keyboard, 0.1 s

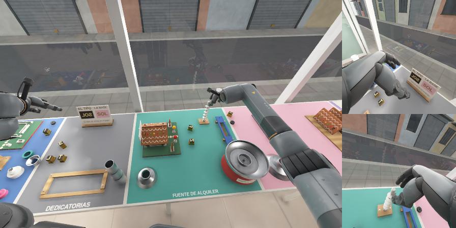R 242 534 617, -26 94 24, 43 -11 90, 35, tips 17 21 123, 26 73 125, 6 73 124, -13 40 67. L -525 402 434, 22 81 54, 93 0 -37, 80, tips 17 2 124, 28 -95 125, 6 -95 124, -13 -40 67. Base. Camera 729, 0 72 69, 100 0 0

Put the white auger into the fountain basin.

R> a4 f2 w2
